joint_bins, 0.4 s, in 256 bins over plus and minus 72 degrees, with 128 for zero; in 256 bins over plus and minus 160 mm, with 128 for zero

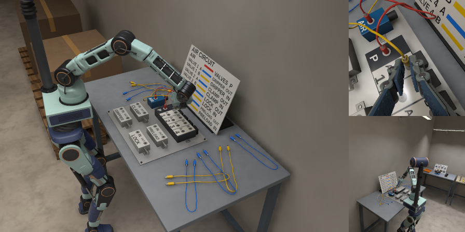R joints 36 52 -1 79 36 75 -135, 535 -172 101, 9 63 -77, 99 -15 0, 13. Torso joints 412. Base. Camera -38 -1526 1161, 30 73 -61, 93 -38 1

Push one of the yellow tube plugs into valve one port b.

127 131 128 127 127 127 129 13 128 128 128 128
